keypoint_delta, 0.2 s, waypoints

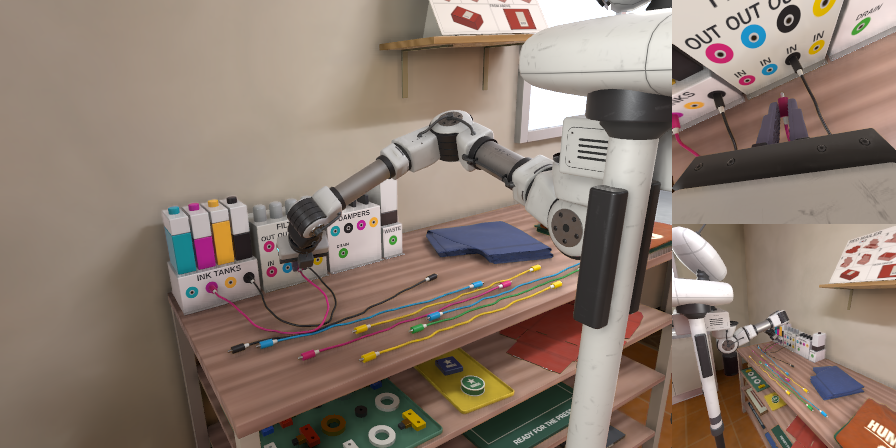R -115 445 1072, -18 73 66, 96 -1 28, 13. Base. Camera 532, -2 31 95, 100 6 0

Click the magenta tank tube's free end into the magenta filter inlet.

R481508501489500493462501492 B500500500
